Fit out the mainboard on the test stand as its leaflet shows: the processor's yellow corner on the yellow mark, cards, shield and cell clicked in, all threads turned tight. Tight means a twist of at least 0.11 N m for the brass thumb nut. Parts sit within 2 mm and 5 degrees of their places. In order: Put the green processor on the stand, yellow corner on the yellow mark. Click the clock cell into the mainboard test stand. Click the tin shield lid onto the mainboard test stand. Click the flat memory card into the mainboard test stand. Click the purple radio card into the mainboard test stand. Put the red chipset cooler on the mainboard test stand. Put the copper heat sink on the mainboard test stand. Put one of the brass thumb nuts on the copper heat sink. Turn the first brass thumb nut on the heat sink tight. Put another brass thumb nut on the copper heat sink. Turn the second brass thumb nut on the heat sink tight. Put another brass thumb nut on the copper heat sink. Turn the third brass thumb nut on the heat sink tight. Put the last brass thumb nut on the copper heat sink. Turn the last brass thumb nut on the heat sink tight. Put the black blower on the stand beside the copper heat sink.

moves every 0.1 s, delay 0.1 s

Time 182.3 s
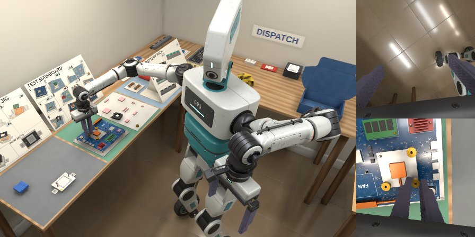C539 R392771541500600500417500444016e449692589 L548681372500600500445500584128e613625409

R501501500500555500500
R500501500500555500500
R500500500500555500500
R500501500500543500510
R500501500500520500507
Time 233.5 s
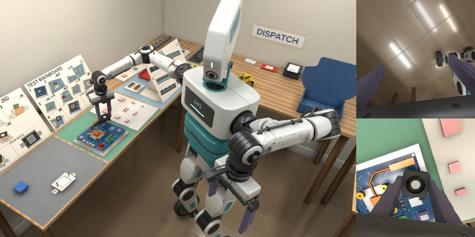C539 R408766569499600500572500569051e466685615 L548681372500600500445500584128e613625409

R494511491500468500500e492504491
R496514495500481501500e495505494
R499514499e497502497
R500508500500499500500
R500502500
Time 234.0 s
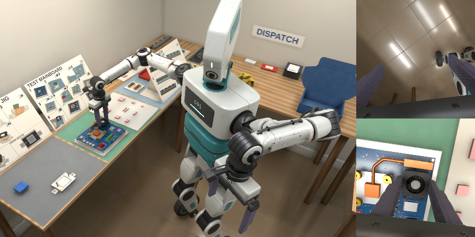C539 R406772566499600500547500588051e464687612 L548681372500600500445500584128e613625409

hold
hold
R500501500
R500503500
R500504500
R500504500
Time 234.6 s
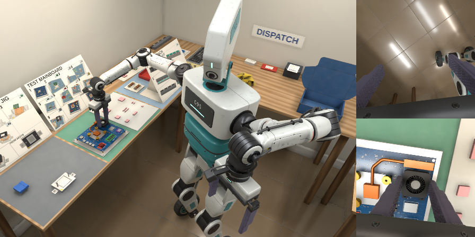C539 R406773566500600500548500588051e463687612 L548681372500600500445500584128e612625409

R500504500
R500504500
R500505500
R500504500
R500502500
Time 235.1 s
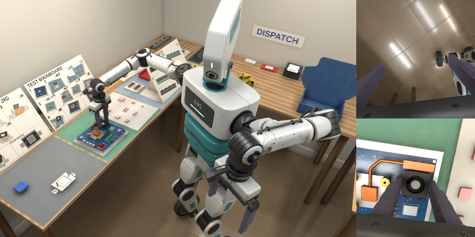C539 R406775566499600500548500588051e463688611 L549681372500600500445500584128e612625409

hold
hold
R500502500500500500510
R500502500500500500507
hold
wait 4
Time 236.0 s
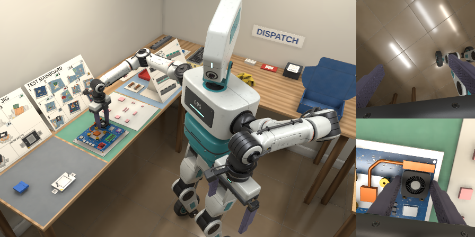C539 R406776566499600500548500588058e463688611 L548681372500600500445500584128e612625409

hold
R500492499
R500482500500500500532
R500468500
R500458500
R500455500
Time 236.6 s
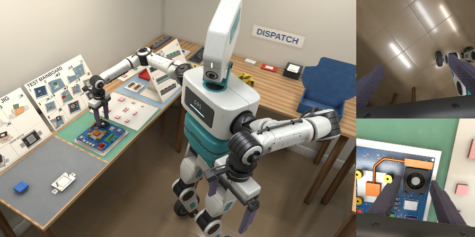C539 R406768566499600500547500588058e464686612 L548681372500600500445500584128e612625409

R500458500
R500470500
R500482500
R500492500
R500498500
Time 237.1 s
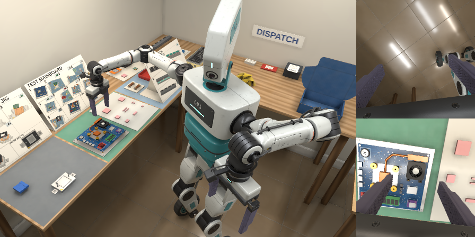C539 R406748566499600500548500588090e465683613 L548681372500600500445500584128e612625409

hold
hold
hold
hold
hold
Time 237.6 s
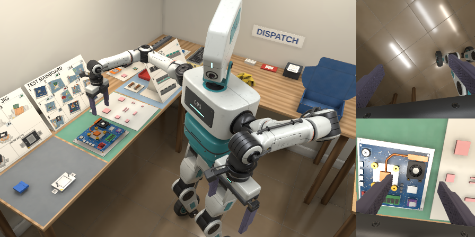C539 R406748566499600500548500588090e465683613 L548681372500600500445500584128e612625409

hold
hold
hold
hold
hold
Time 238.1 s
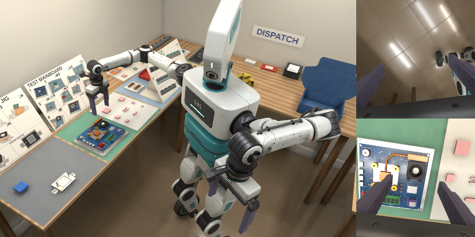C539 R406748566499600500548500588090e465683613 L548681372500600500445500584128e612625409

done
